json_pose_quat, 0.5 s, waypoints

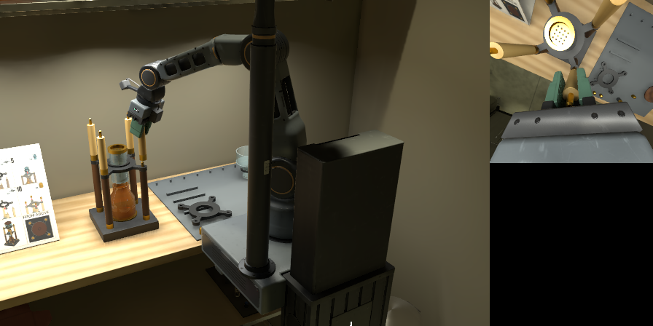R 460 251 332, 32 20 -92, 54 -84 0, 21. Base. Camera -929 735 880, 78 -47 -41, -51 -86 2
{"arm": {"position": [0.460, 0.251, 0.332], "rotation": [0.052, -0.942, -0.274, -0.187], "gripper": 0.021}, "base": [0.000, 0.000, 0.000]}

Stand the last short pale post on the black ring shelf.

{"arm": {"position": [0.463, 0.252, 0.322], "rotation": [0.052, -0.945, -0.264, -0.187], "gripper": 0.000}, "base": [0.000, 0.000, -0.001]}
